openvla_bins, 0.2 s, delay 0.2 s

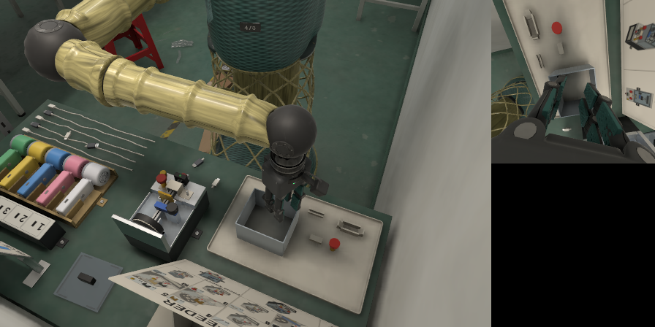R 80 87 771, 3 60 80, -80 50 -34, 34. Base. Camera 815, -4 -61 -79

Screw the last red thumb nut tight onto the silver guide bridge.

162 148 136 125 91 80 78 128 128 128
